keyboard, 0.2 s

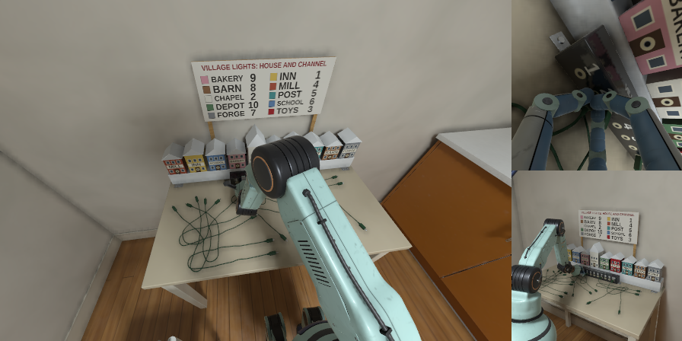R -62 666 571, -11 48 87, 83 -43 35, 1, tips 0 -12 145, 0 0 139, -10 7 146. Base. Camera 1503, 0 71 70, 100 0 0

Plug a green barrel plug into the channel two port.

> r1 s4 x1 thumb 0 -16 7 index 10 6 7 middle -19 11 12
